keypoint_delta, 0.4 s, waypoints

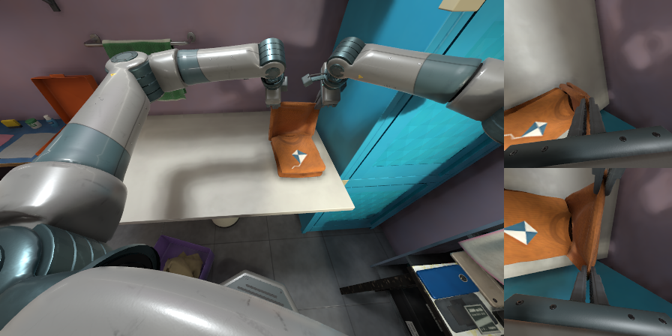R 267 362 633, 11 81 57, 1 -58 82, 8. L 94 361 637, 18 80 57, 2 -58 81, 7. Base. Head 18 50. Camera 569, 0 77 64, 100 0 0

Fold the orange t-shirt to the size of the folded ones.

R513503485485499503481504496 L514502466480507496484501503 B500500500
